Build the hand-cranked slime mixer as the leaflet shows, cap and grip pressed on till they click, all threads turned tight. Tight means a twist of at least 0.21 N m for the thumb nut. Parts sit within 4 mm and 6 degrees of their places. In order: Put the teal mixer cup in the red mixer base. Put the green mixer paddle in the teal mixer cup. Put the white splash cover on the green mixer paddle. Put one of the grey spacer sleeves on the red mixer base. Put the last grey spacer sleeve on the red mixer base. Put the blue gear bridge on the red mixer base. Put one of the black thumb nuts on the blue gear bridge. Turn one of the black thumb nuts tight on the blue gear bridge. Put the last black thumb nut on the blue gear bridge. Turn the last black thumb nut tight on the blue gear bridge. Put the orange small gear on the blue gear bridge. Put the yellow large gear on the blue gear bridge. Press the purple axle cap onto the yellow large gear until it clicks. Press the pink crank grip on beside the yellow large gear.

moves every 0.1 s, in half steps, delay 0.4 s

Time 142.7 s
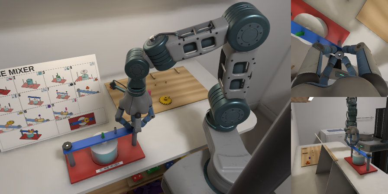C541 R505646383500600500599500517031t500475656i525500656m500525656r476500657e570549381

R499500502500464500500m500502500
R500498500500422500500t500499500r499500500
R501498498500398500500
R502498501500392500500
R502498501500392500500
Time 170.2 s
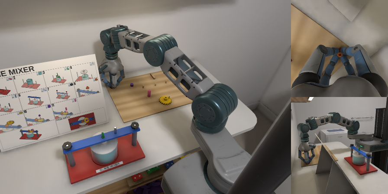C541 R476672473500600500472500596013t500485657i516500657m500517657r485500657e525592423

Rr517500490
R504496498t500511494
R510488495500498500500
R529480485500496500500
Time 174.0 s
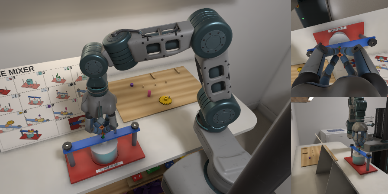C541 R478637371500600500416500555012t500485656i516500656m500516657r485500656e547553377

R502512501
R500512500499500502500
R500512500
R502510501
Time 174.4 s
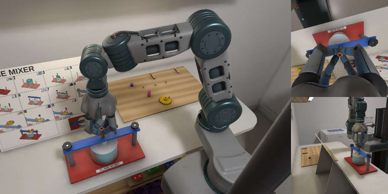C541 R478639371500600500417500556012t500485656i516500656m500516657r485500656e547554377

R500510500
R500510500
R500510500
R500512500
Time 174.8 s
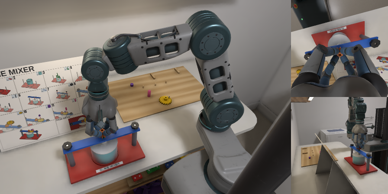C541 R478641371500600499417500556012t500485656i516500656m500516657r485500656e547554378

R500512500
R502508501
hold
hold
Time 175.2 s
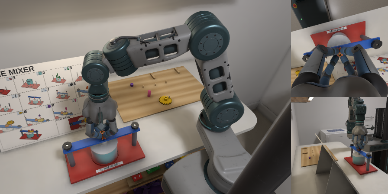C541 R478643371500600499417500556012t500485656i516500656m500516657r485500656e546555378

hold
Rt500505498i492500496m500491496r509500496
Rt500500501i499500500m500500501r500500501
R500504500t500498500i502500500m500502500r498500500
R500504500t500496500i504500500m500504500r496500500
Rt500492500i507500500m500507500r492500500
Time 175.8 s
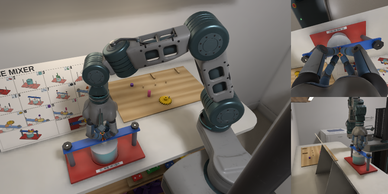C541 R478645371499600499417500556012t500485656i516500656m500516657r485500656e546555377

Rt500492500i507500500m500507500r490500501
Ri504500500m500504500r491500501
Rr497500500
R500488500
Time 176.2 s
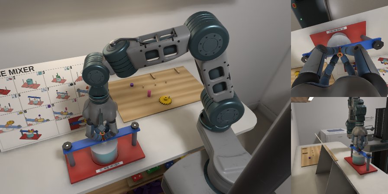C541 R478645371499600499417500556017t500483657i519500657m500519657r484500656e546555377

R500466500r501500500
R507450507
R521444523500498500500
R539456547501494498500
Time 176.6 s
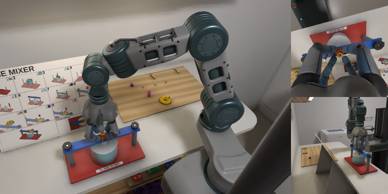C541 R478645371500600499417500556031t500475657i525500657m500525657r474500657e546555377

R557476571501492498500
R567498584500490500500
R572510588500488500500
R572518588500488500500
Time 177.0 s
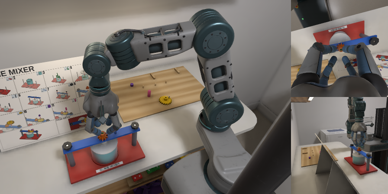C541 R480636373499600499417500556031t500475657i525500657m500525657r475500657e550553378

R570524586501490498500
R570526586501490498500
R568528585501490498500
R570530584500490500500
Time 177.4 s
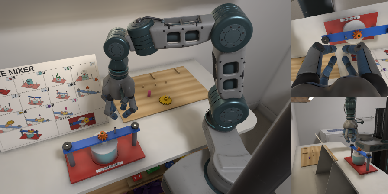C541 R493634389499600499413500550031t500475657i525500657m500525657r475500657e563551383

R568532585500490500500
R570534584502490501500
R568536583503490499500
R568538583501490498500
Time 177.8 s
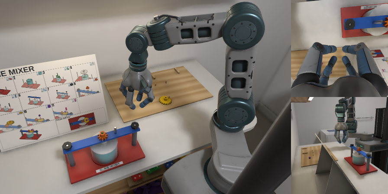C541 R508640407500600499410500543031t500475657i525500657m500525657r475500657e572550386

R567540584501490498500
R566544582502490501500
R562546577502490501500e513522539
R554550567502492501500
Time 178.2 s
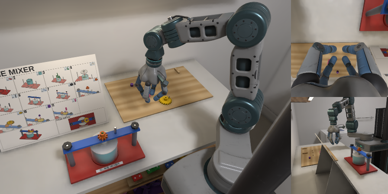C541 R522647425499600500407500536031t500475657i525500657m500525657r475500657e577551390

R542550553503494499500
R527546535
R513536516
R505522503500500500500
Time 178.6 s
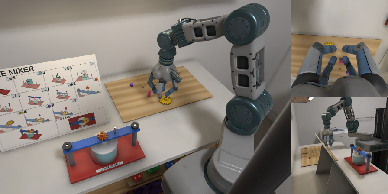C541 R536656442500600499404500528031t500475657i525500657m500525657r475500657e579554398

R500508500
hold
hold
hold
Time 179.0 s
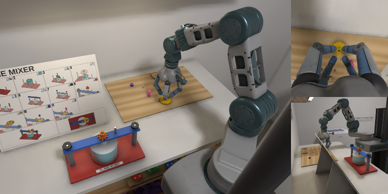C541 R543666450500600500403500526031t500475657i525500657m500525657r475500657e579558404

hold
R500512500
R499524502
R499526502
R499518502
